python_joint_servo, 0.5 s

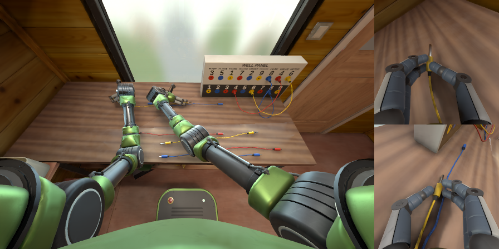R joints -37 50 45 -44 -73 163, 710 23 18, 20 -81 -55, -81 -45 38, 15, tips 0 -14 144, 12 18 147, -12 18 146. L joints 10 29 88 -14 -70 111, 708 469 46, 18 82 -55, 82 -43 -38, 1, tips 0 -6 139, 12 -24 146, -12 -24 150. Torso joints 445. Base. Head 0 56. Camera 104 2 639, 55 0 -83, 0 -100 0
right.servo_j([-0.641, 0.877, 0.778, -0.776, -1.283, 2.844])
right.gripper.move(0.015)
right.move_thumb(0.000, -0.014, 0.144)
right.move_index(0.012, 0.018, 0.147)
right.move_middle(-0.012, 0.018, 0.146)
left.servo_j([0.178, 0.503, 1.535, -0.244, -1.224, 1.941])
left.gripper.move(0.001)
left.move_thumb(0.000, -0.006, 0.139)
left.move_index(0.012, -0.024, 0.146)
left.move_middle(-0.012, -0.024, 0.150)
torso.move(0.445)
base.move(0.000, 0.000, 0.000)
head.move(0.001, 0.981)

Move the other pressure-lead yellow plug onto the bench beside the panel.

right.servo_j([-0.640, 0.877, 0.773, -0.772, -1.280, 2.846])
right.gripper.move(0.000)
right.move_thumb(0.000, 0.003, 0.141)
right.move_index(0.012, 0.024, 0.147)
right.move_middle(-0.012, -0.006, 0.138)
left.servo_j([0.177, 0.503, 1.535, -0.244, -1.225, 1.941])
left.gripper.move(0.000)
left.move_thumb(0.000, -0.020, 0.128)
left.move_middle(-0.012, 0.009, 0.138)
